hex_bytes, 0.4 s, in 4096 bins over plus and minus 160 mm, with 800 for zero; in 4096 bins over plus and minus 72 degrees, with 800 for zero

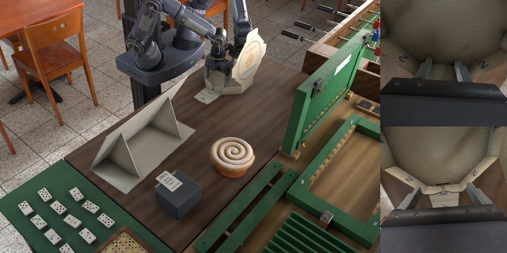R 126 988 1398, 0 100 0, 75 0 -66, 101. L 250 1028 1549, 2 100 1, -76 1 65, 50. Base. Camera 1046, 0 68 74, 100 0 0

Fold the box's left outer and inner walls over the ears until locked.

80080080080080080014B7B580680E8008008008A8800800800
